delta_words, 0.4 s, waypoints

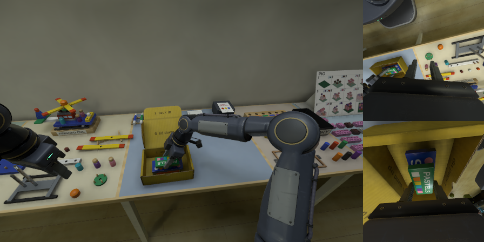R -68 554 423, -45 89 -7, 15 0 -99, 49. L -337 368 240, 4 99 16, -98 1 22, 34. Base. Camera 614, 0 62 79, 100 0 0

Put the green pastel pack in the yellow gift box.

R down 8 tipaway 0 open 19 L right 0 B500500500
